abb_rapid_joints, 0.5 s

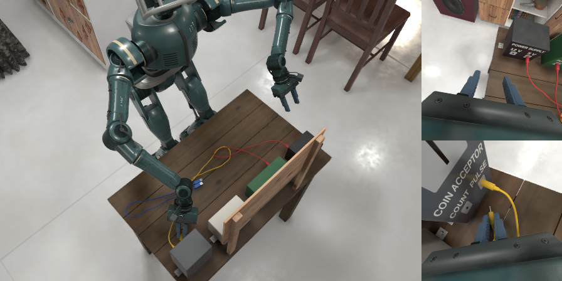R joints 88 45 -119 67 -120 56 93, 617 -457 816, 37 -46 -81, -77 -64 0, 11. L joints 102 54 -114 112 -125 57 71, 546 243 923, 60 0 -80, 0 -100 0, 50. Torso joints 364. Base. Camera 984 -654 2246, -36 34 -87, 69 73 0
T_ROB_R: MoveAbsJ [88.3,44.5,-119.1,67.0,-120.4,56.4,92.7], vmax, fine, tool0;
T_ROB_R: g_MoveTo 11.4;
T_ROB_L: MoveAbsJ [101.9,54.2,-114.0,111.7,-124.6,57.5,71.1], vmax, fine, tool0;
T_ROB_L: g_MoveTo 50.3;
Set_torso [363.6];
Set_base [0.0,0.0,0.0];

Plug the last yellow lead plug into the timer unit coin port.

T_ROB_R: MoveAbsJ [90.6,44.8,-120.6,68.4,-119.2,57.1,92.6], vmax, fine, tool0;
T_ROB_R: g_MoveTo 0.0;
T_ROB_L: MoveAbsJ [101.9,54.2,-114.0,111.7,-124.7,57.4,71.1], vmax, fine, tool0;
